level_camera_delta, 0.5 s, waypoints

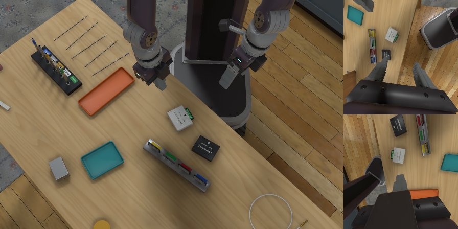R -29 1002 537, 19 98 -9, -66 6 -75, 0. L 170 958 539, -26 96 -13, 67 27 70, 68. Camera 1170, 0 91 41, 100 0 0

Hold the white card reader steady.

R554597460484453486500 L460566499511437541490
